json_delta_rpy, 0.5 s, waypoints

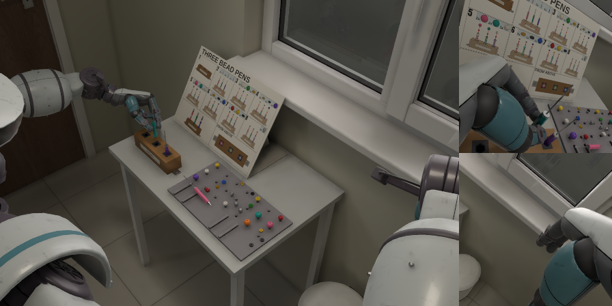R 595 -582 1175, 0 0 -100, 100 0 0, 119, tips 21 -14 152, 30 130 154, 6 130 155. L 759 331 851, -23 -84 -50, -97 21 9, 0, tips 21 -43 153, 24 -71 155, 9 -55 79. Base. Camera -16 -640 1823, 57 47 -67, 64 -77 0

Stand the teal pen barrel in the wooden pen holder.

{"right": {"position": {"x": -0.1, "y": 0.1, "z": 0.1}}, "left": {"position": {"x": -2.9, "y": 0.1, "z": -10.8}, "rotation": {"roll": 0.5, "pitch": -1.5, "yaw": 6.5}, "thumb": {"thumb_x": 1.1, "thumb_y": -7.7, "thumb_z": -2.0}, "index": {"index_x": 1.1, "index_y": 7.1, "index_z": -2.5}, "middle": {"middle_x": 0.0, "middle_y": 0.7, "middle_z": 0.7}}}
